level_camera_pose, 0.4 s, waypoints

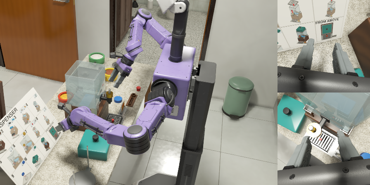R -85 937 1421, -48 84 -25, -46 0 89, 54. L -322 1048 1181, -55 71 44, 62 0 78, 40. Base. Camera 1206, 3 57 82, 100 -5 0
R479734605452584475454500589054 L419762545445571544562500578040 B500500500

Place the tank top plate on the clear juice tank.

R464738646445583490482500598080
